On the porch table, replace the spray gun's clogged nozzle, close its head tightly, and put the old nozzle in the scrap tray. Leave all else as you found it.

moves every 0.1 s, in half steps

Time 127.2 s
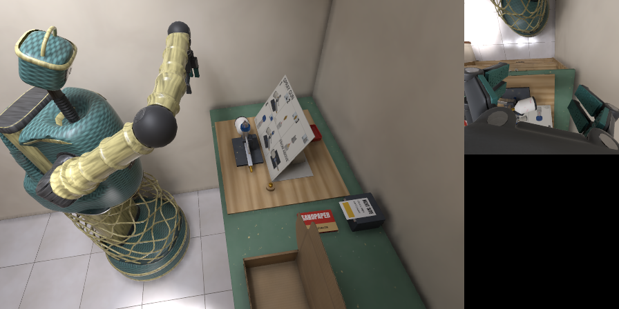C550 R444673502500600500521500598112e441622382

hold
R500498500
R500492500e500492500
R499482502e500482500
R497474501e500474500
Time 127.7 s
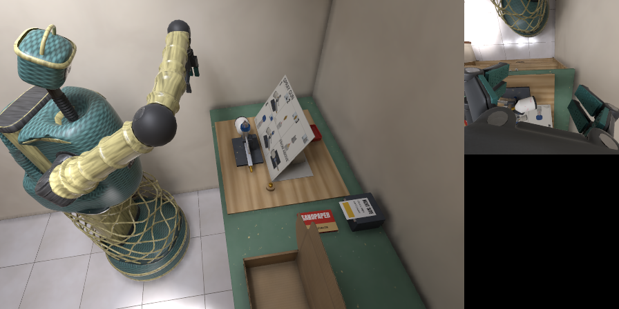C550 R444671502500600500521500598112e441620382

R498468499e500468500
R500462500e500462500
R500456500e499458502
R500450500e497456501
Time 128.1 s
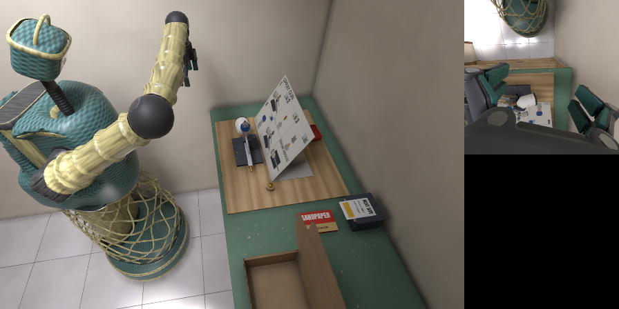C550 R444662502500600500521500598112e440612382

R500452500e497458501
R500462500e500462500
R500464500e502462501
R500458500e500460500
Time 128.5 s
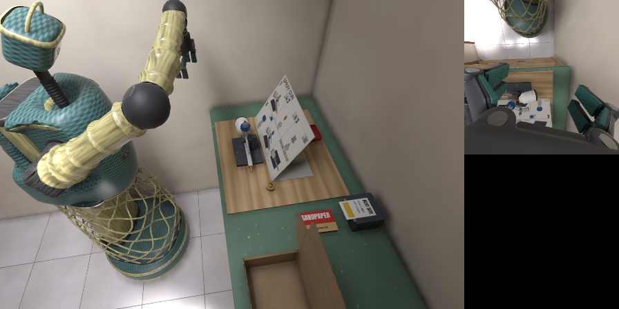C550 R444653502500600500521500598112e440603382

R499460502e500460500
R500460500e500460500
R500462500e500460500
R500462500e500460500
